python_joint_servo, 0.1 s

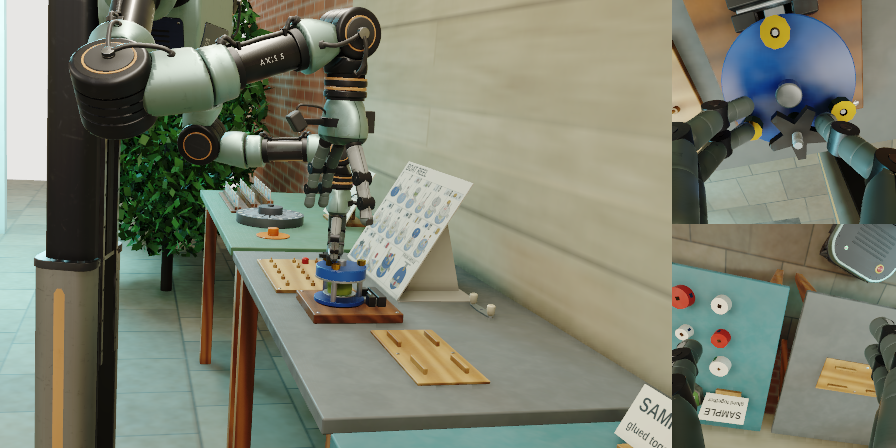R joints 0 54 125 59 -108 -91, 384 -370 349, 3 0 -100, -50 87 -1, 126, tips 0 -75 146, 12 74 147, -12 74 147. L joints -10 15 106 15 -96 94, 366 306 137, 0 0 -100, 0 -100 0, 47, tips 0 33 146, 12 -31 147, -12 -31 146. Torso joints 930. Base. Camera 407 -1477 519, -2 98 -18, 100 4 7
right.servo_j([0.001, 0.946, 2.183, 1.026, -1.890, -1.582])
right.gripper.move(0.126)
right.move_thumb(0.000, -0.075, 0.146)
right.move_index(0.012, 0.074, 0.147)
right.move_middle(-0.012, 0.074, 0.147)
left.servo_j([-0.171, 0.261, 1.852, 0.255, -1.671, 1.640])
left.gripper.move(0.047)
left.move_thumb(0.000, 0.033, 0.146)
left.move_index(0.012, -0.031, 0.147)
left.move_middle(-0.012, -0.031, 0.146)
torso.move(0.930)
base.move(0.000, 0.000, 0.000)

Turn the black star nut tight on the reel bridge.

right.servo_j([-0.001, 0.951, 2.187, 1.029, -1.887, -1.578])
left.servo_j([-0.242, 0.277, 1.912, 0.267, -1.658, 1.817])
left.gripper.move(0.048)
left.move_thumb(0.000, 0.035, 0.146)
left.move_middle(-0.012, -0.031, 0.147)
